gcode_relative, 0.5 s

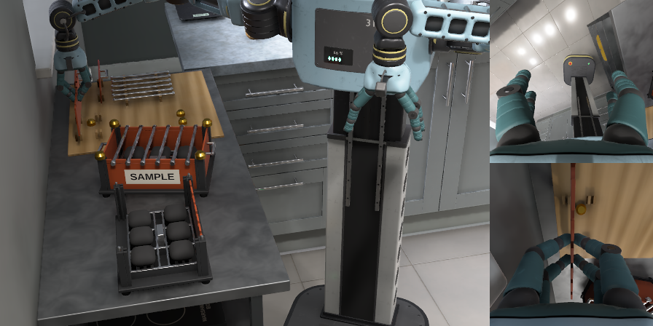R 118 -759 128, -1 0 -100, -50 87 0, 0, tips 19 -6 130, 19 8 130, -19 7 130, -19 -6 130. L 397 108 296, 0 0 -100, 0 -100 0, 112, tips 19 66 131, 19 -66 131, -19 -66 131, -19 66 131. Base. Camera 1636 281 960, -80 -30 -51, -33 94 -4

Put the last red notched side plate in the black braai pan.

T1 G91 G1 X43.5 Y69.7 Z80.2
T2 G91 G1 X-0.2 Y0.4 Z0.0
